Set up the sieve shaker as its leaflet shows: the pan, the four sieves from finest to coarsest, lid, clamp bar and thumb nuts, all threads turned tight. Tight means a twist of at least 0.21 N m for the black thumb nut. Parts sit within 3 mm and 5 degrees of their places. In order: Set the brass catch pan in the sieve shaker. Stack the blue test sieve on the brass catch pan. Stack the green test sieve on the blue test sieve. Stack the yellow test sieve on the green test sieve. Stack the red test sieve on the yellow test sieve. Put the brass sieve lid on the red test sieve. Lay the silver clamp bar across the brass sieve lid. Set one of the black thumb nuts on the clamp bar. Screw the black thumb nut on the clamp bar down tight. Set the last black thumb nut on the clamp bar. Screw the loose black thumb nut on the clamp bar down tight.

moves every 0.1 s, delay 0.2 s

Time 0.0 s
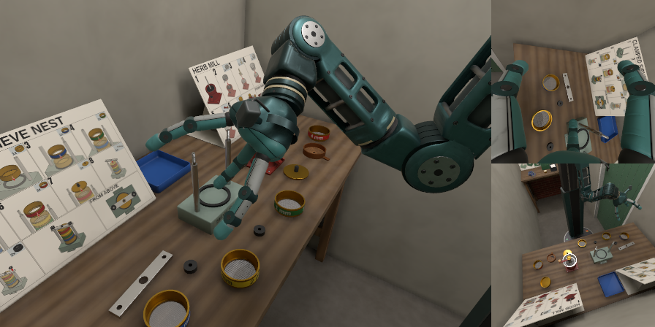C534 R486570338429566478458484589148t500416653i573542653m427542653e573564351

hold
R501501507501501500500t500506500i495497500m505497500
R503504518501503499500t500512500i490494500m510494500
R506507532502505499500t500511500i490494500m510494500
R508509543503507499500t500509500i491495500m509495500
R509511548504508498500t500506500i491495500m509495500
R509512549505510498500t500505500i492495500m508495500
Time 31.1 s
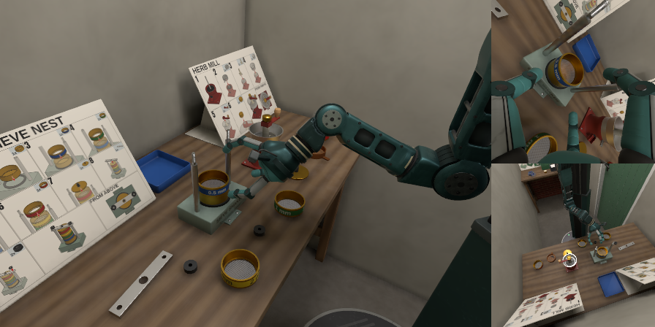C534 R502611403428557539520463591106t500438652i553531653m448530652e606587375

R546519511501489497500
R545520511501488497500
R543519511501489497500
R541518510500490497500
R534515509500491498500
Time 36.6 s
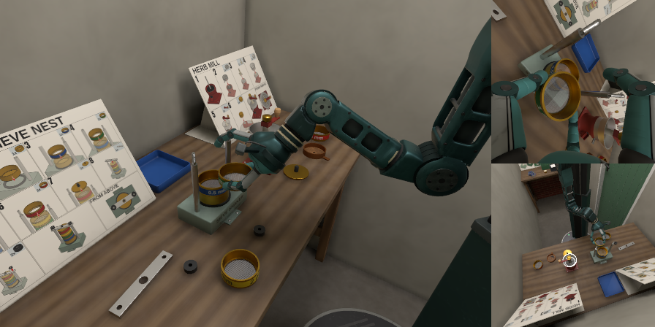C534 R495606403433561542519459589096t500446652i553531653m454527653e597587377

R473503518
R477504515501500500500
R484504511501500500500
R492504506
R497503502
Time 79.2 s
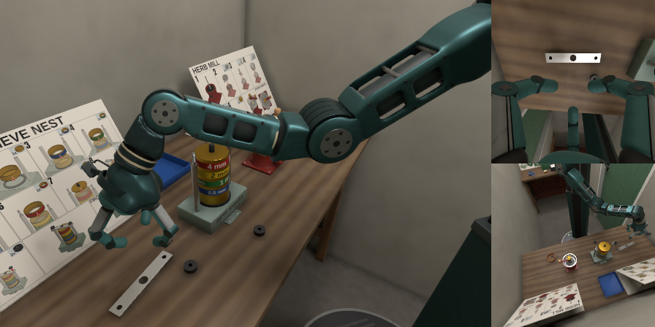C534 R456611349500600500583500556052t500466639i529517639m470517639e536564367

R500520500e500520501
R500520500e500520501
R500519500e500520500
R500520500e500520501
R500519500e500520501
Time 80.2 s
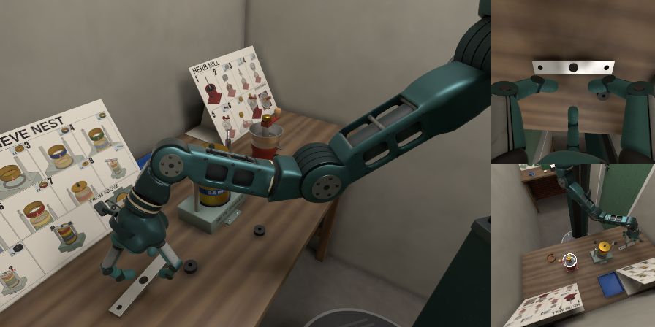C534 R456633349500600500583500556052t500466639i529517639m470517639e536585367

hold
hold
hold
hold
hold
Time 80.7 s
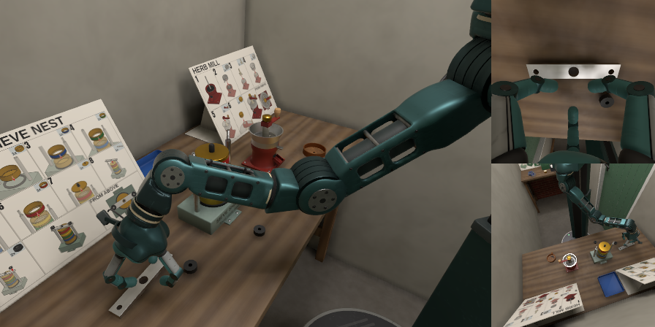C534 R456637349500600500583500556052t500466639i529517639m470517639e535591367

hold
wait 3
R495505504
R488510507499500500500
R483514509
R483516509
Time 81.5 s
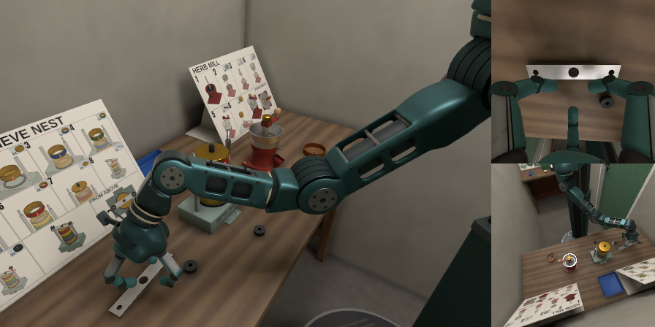C534 R456638349500600500583500556052t500466639i529517639m470517639e535591367

R489516506
R496514503
R500511501
R500508500
hold
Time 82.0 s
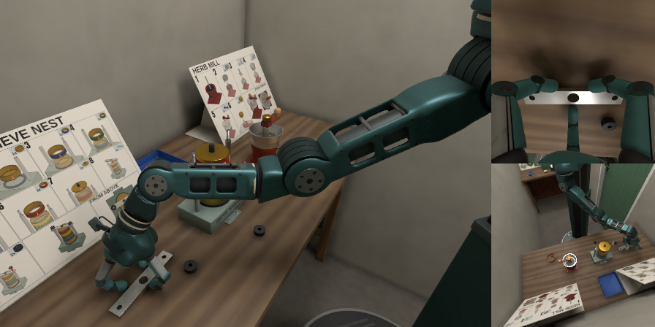C534 R449646353500600500583500556052t500466639i529517639m470517639e529582369

hold
Rt500502498i498499498m503499498
R501504500t500508498i493496498m507496498
Rt500511498i490494498m510494498
Ri494496499m509495499
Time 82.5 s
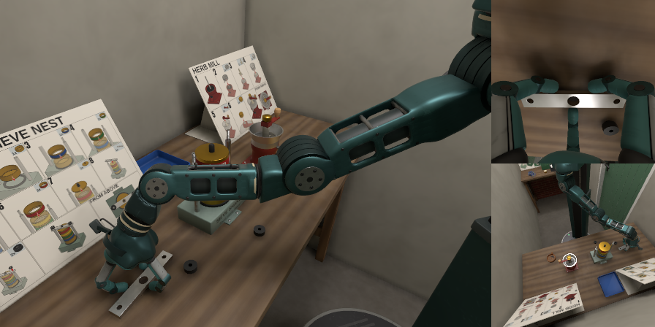C534 R449647353500600499583501556050t500467638i529517638m471517638e529582369

Rt500502501i499500500m499500500
Rt500495500i497498497m505497497
Rt500499498i492495495m509495494
Rt500502497i489494493m513492492
Rm512493493
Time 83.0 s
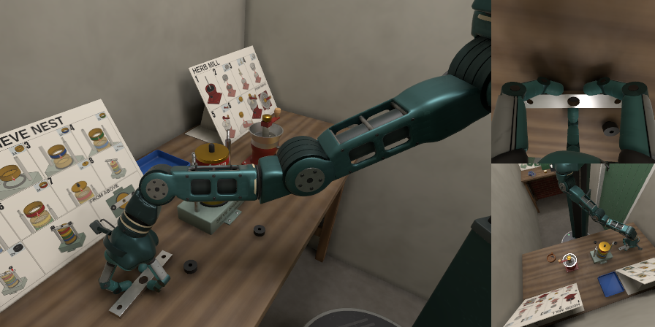C534 R449648353500600499583501556037t500474637i523513637m475514637e529582369

hold
hold
R500499500
R500495500e499493500
R500489500e500487500
R500481500e500481500
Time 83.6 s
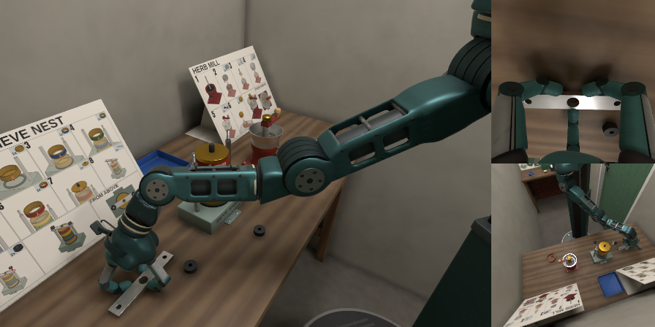C534 R449648353500600500583500556036t500474636i521512635m476514636e529582369

R501477500e500479500
R500472500m512493494e500478500
R500473500e500479500
R500476500e500479500
R500478500e500479500
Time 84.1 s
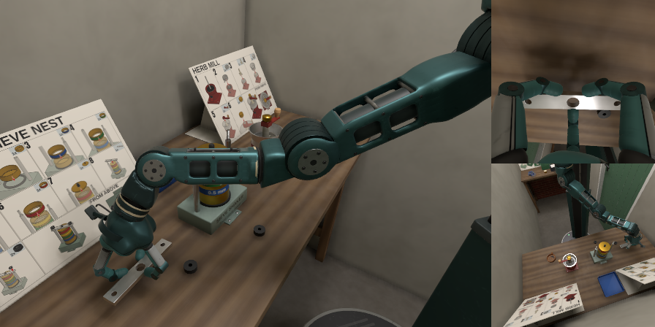C534 R449636353500600500583500556035t500474636i520512635m476514636e529573369

R500479500e500479500
R500478500e500479500
R501479500e500479500
R501478500e500478500
R500478500e500477500
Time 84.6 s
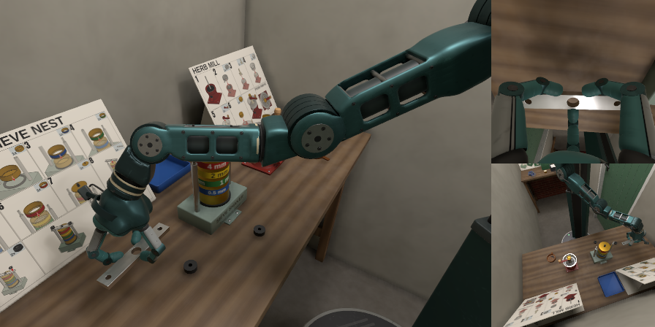C534 R449624353500600500583500556035t500474636i520512635m476514636e529561369

R500477500e499478500
R500479500e500479500
R500480500e500479500
R500479500e500479500
R501479500e500479500
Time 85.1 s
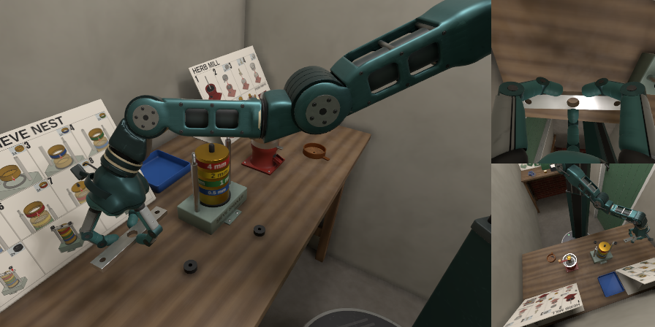C534 R449613353500600500583500556035t500474636i520512635m476514636e529550369

R501481500e500478500
R500485500e499477500
R500490500e499485500
hold
hold
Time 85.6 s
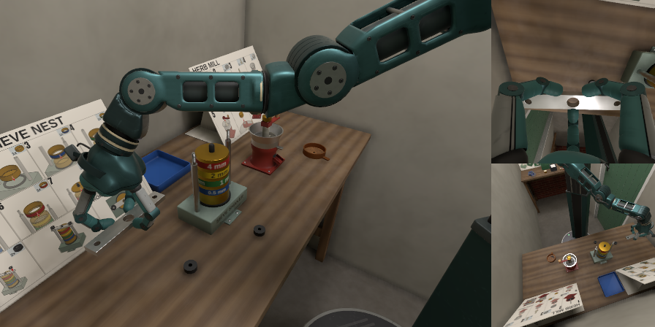C534 R449603353500600499583500556035t500474636i520512635m476514636e529538369

hold
hold
R509493507500501500500
R519487516
R530483526500502500500
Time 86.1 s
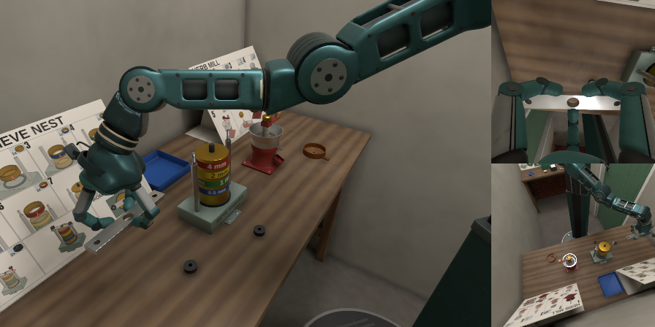C534 R449603353500600499583500556035t500474636i520512635m476514636e529537369

R537480532500503500500
R540481535
R539484537500502499500
R538488539500503499500
R538490540500503499500
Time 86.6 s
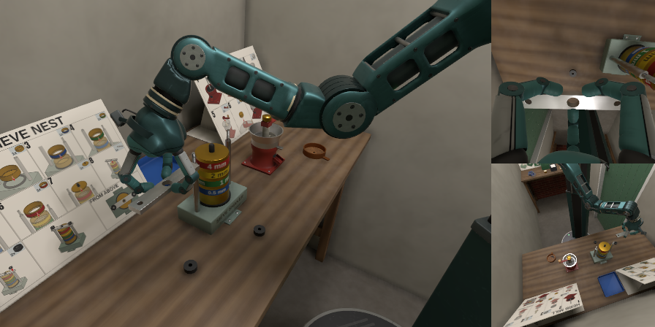C534 R466594369499600499585501553035t500474636i520512635m476514636e543555376

R538493541500502499500
R537496541500502499500
R535499542500502499500
R532501540500502499500
R525502531
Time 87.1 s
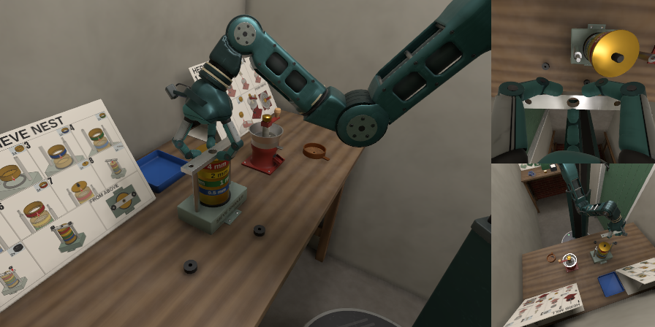C534 R485590391499600499587501549035t500474636i520512635m476514636e556565386

R517502521500501499500
R508501511
hold
hold
hold
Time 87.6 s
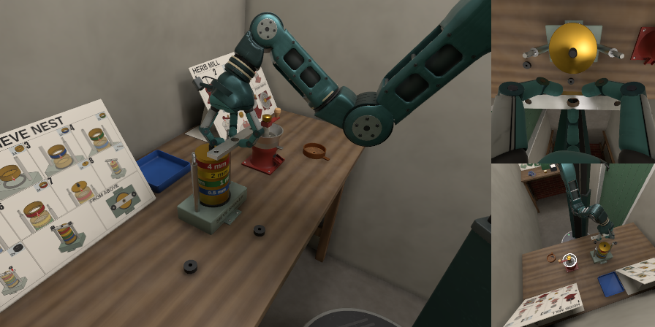C534 R495591404499600499588501547035t500474636i520512635m476514636e563568392

hold
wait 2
R492501506501500500500
R483502512
R476503516501499501500
R474504517
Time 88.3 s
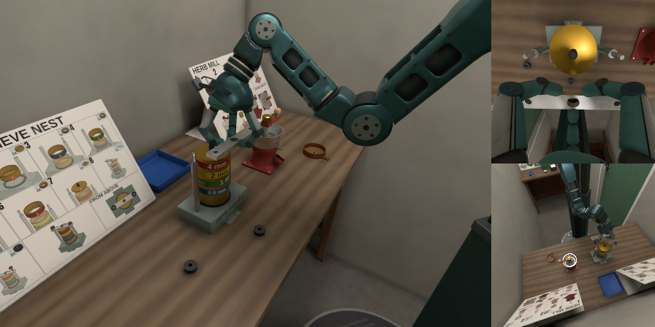C534 R493591404500600500588500547035t500474636i520512635m476514636e562567392

R478503515500499501500
R485501511500499501500
R493500505
hold
R500500500
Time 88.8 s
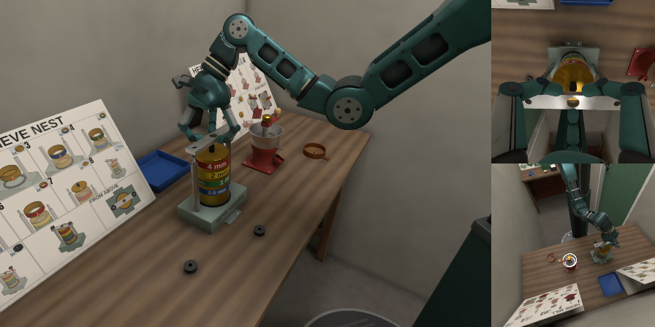C534 R481593412499600500587501549035t500474636i520512635m476514636e554561396

hold
hold
hold
R500500499
R500503499
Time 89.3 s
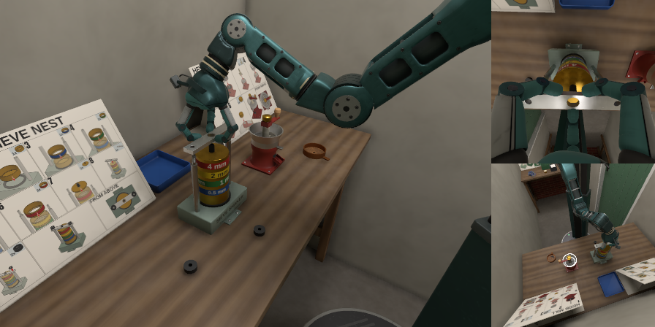C534 R481593412498600500587501549035t500474636i520512635m476514636e553560397

R501505500
R501505500
R500505500
R500505500
R500505500
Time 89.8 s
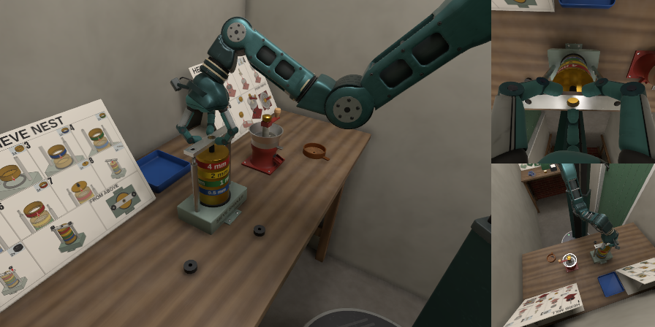C534 R481595412498600500587501549035t500474636i520512635m476514636e554561396

R500505500
R500505500
R500505500
R500505500
R500505500
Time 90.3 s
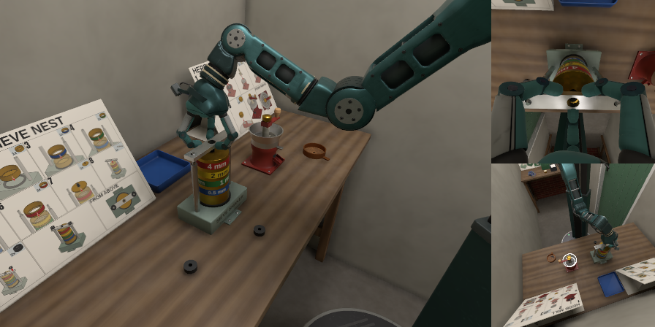C534 R481598412498600500587501549035t500474636i520512635m476514636e555562396

R500505500
R500506500
R500504500
R501502500
hold
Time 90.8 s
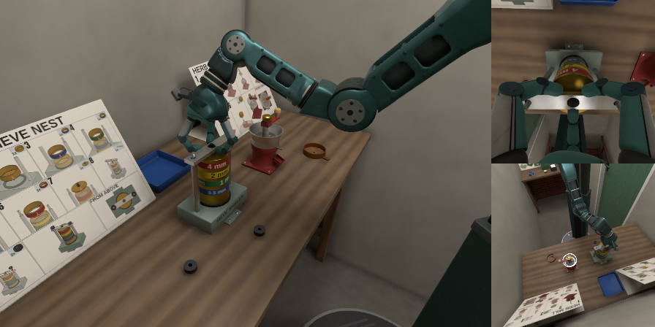C534 R480601412498600500587501549035t500474635i520512635m476514636e555562396

hold
hold
R500500500t500501499i493496496m511494495
Rt500498502i499500500m505497499
Rt500494502i507504503m497502502
Rt500493502i509505504m495503503
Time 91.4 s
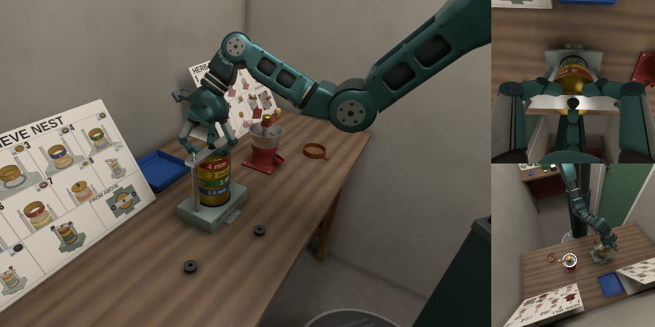C534 R481602412498600500587501549035t500474635i520512635m476514636e556562396

Rt500493502i510506504m494503503
Rm494503503
Rt500499501m495503502
Ri504502501m495503502
Rm495503502
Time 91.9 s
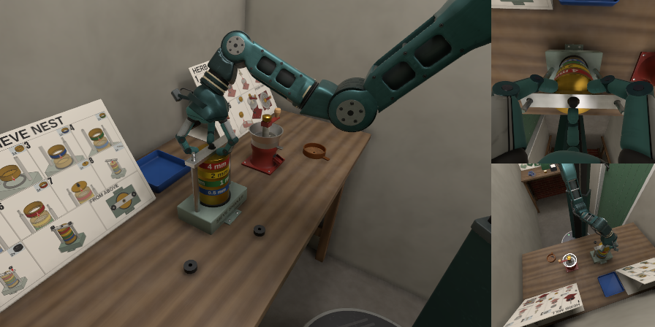C534 R480601412498600500587501549051t500465639i529517639m472516638e555562396

Ri503502501
R501499500
R501493500m497502503
R500486500i500500501
R500480500i498499500m502499500
R500480500m503498498
R500485500i498499499
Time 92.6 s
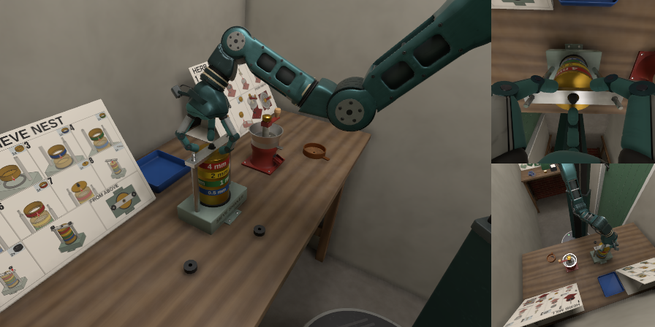C534 R481598412498600500587501549056t500466639i532519640m467519641e555562396

R500492500
R500497500
hold
hold
Rt500498502i501501502m499501502
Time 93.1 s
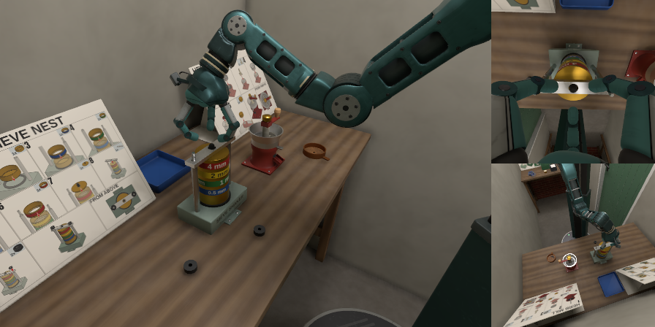C534 R481592412498600500587501549052t500466639i530517639m470517639e553560397

Rt500487509i511506509m490506509
Rt500472514i526515514m474515514
Rt500461511i537521511m463521511
Rt500468505i532519504m468519504
Rt500480500
Rt500489499
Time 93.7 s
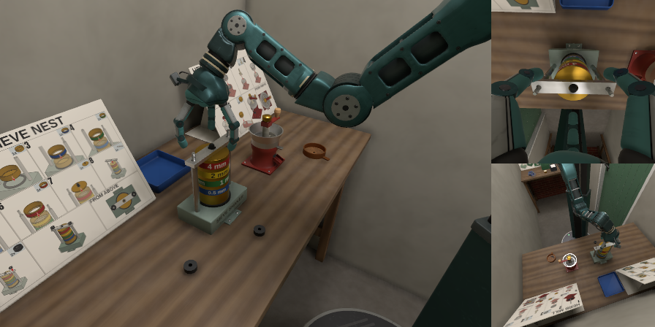C534 R481592412498600500587501549122t500432654i561535654m439535654e553560397

Rt500493499
hold
Rt500499500
R501499500501499500500t500505500i498499500m502499500
R505493497503495502500t500512500i493496500m507496500
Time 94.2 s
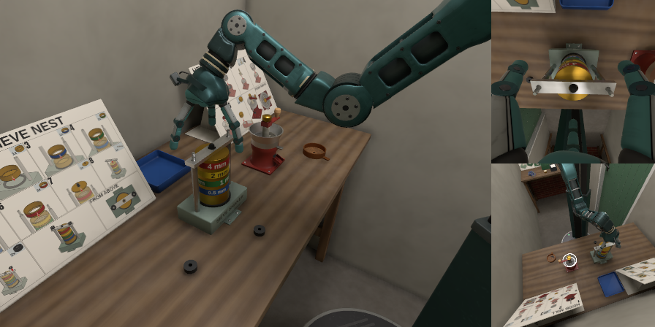C534 R481592412498600500587501549148t500415652i573542652m427542652e553560397

R510486492505491504500t500512500i489494500m511494500
R514482490507488505500t500510500i490494500m510494500
R515481489508486506500t500506500i490494500m510494500
R515483489508486506500t500505500i490494500m510494500
R515486489508486505500t500504500i490494500m510494500
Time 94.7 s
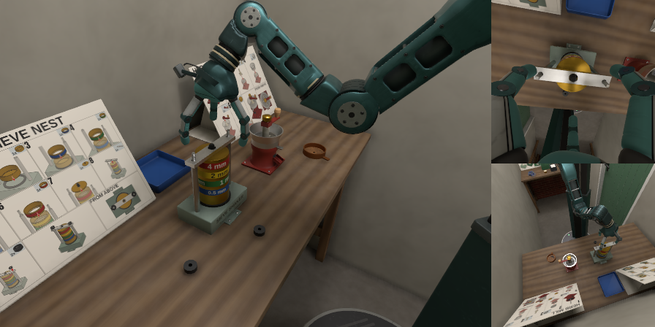C534 R485585409491599508579502561125t500429653i561535653m439535653e556563395

R515490489508486505500t500506500i490494500m510494500
R515493490508485505500t500507500i490494500m510494500
R515496490508485505500t500508500i490494500m510494500
R515499490508486506500t500508500i490494500m510494500
R515504490508486506500t500509500i490494500m510494500
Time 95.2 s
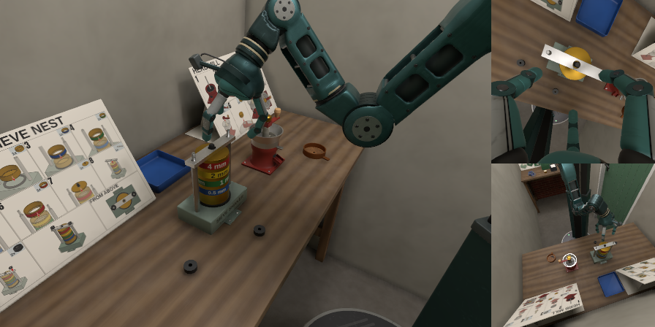C534 R493579404476595518559499581096t500438653i546527653m454527652e562568391

R515509490507486505500t500509500i490494500m510494500
R515515490507486505500t500508500i489494500m510494500
R515520491508486506500t500511500i495497500m505497500
R515527490508486506500t500512500i495497500m505497500
R515533490508485506500t500513500
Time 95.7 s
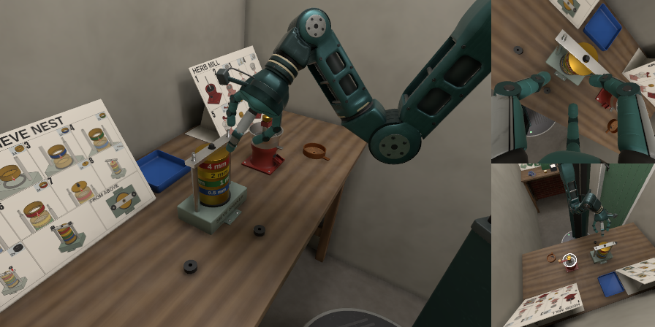C534 R501584399460588523536493593064t500452653i531518653m468518653e575574386

R515538491508485506500t500503499i495497499m504498499
R515541491508486506500t500510497i486492495m514492495
R515543491508486506500t500502500i499499500m501499500
R515543492508485506500t500509498i493496498m507496498
R515543492508485506500t500500501i507504502m493504502
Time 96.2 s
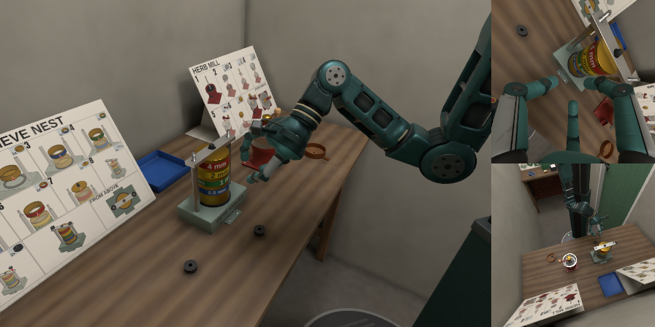C534 R508603394443579522512481597040t500467651i522513650m478513650e598579377

R515543491509486506500
R515542491508486506500
R514540492508487505500
R510531494506489504500
R507521495504492503500
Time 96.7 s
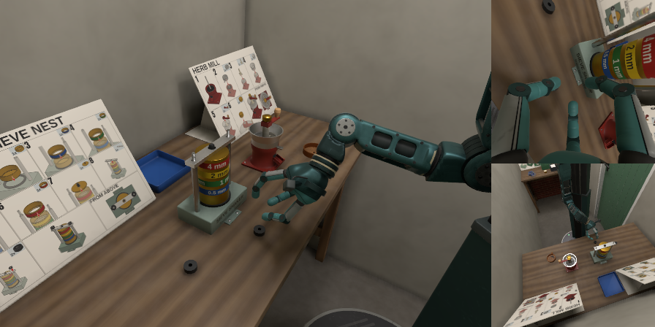C534 R516626390429569516490467594047t500468652i527516652m472516652e615578370

R504511497
hold
hold
hold
hold
hold
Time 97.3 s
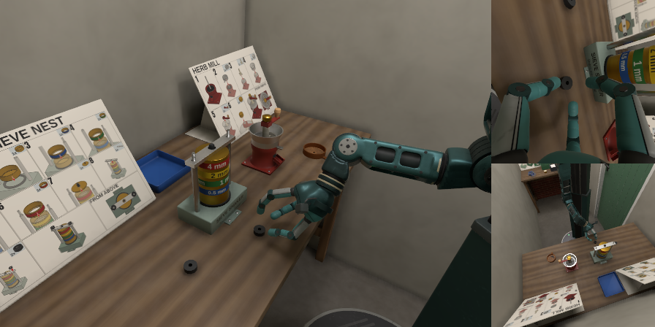C534 R519634388426566513482462591047t500468652i528516652m472516652e618577368

R494505502
R488511502
R486514502
R487513502
R490511502
R493508502
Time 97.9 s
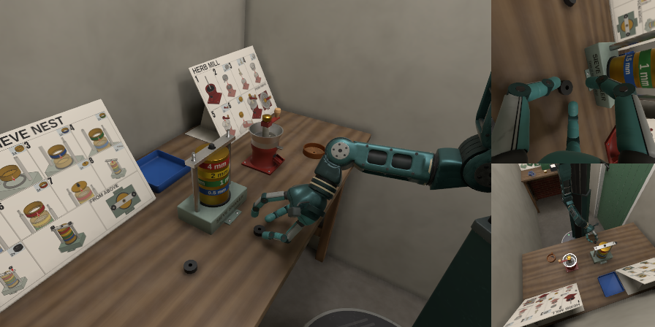C534 R515637389426565513483462591048t500468652i528516652m472516652e614578371

R497505501
hold
hold
Rt500502500i498499500m501499500
Rt500508500i494496500m506496500
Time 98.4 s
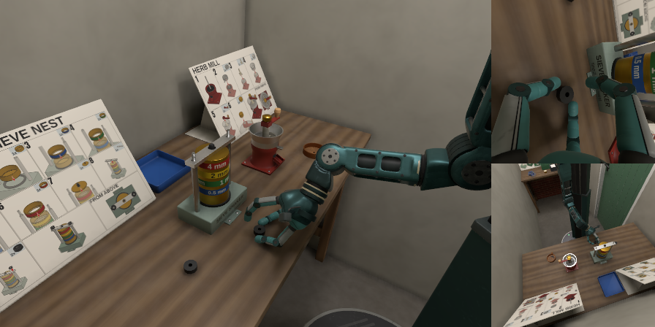C534 R512641389426565513483462591047t500468652i528516652m472516652e610579373

Rt500511500i490494500m509495500
Rt500507500m509495500
Rt500502499i496498499m504498499
Rt500505497i495497497m507496496
Rt500508496i493496496m510494495
Rm509495496
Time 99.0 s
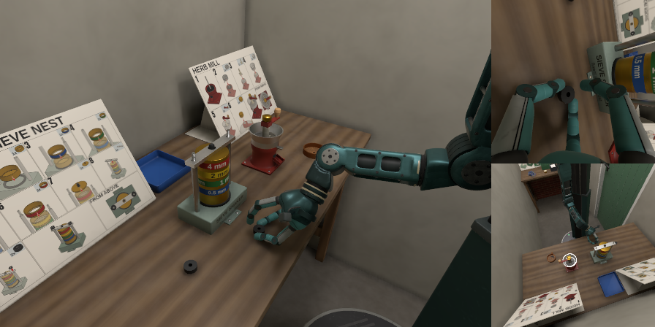C534 R512641389426566513482462591031t500476653i518511652m478513653e610579373

Rt500509497i495497498m509494496
hold
hold
R499487501m510494496
R499473503
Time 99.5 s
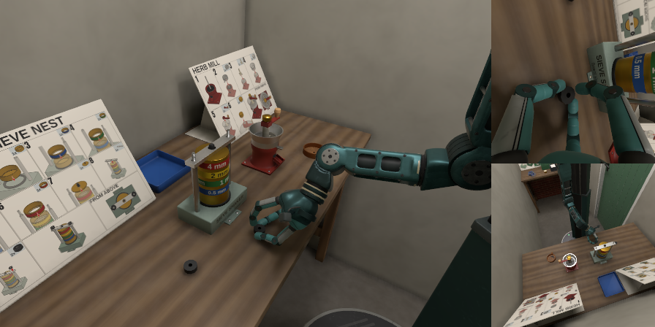C534 R512641389426566513482462591024t500477652i511506648m479512652e610579373

R497462508501502500500
R495456515501504500500
R492454522500506500500
R490455528500507500500
R489456530500508500500
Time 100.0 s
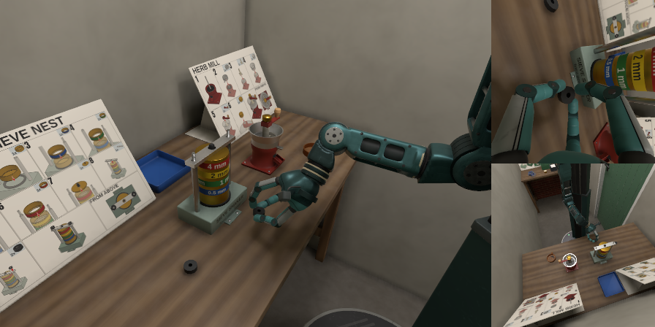C534 R510626393426566515485462591023t500477652i511506648m479512652e610579372

R488456530500509500500
R486457531500510500500
R485459531500511500500
R483460531500512501500
R483463529500512501500
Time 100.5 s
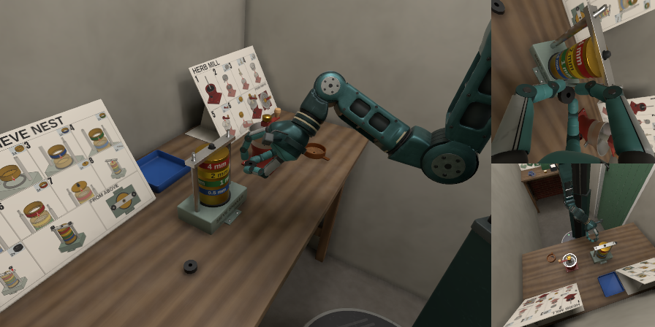C534 R504602408430566526499462593023t500477652i511506648m479512652e598579378

R486471524500510500500
R490481517500507500500
R495491508501504500500
R499497502
hold
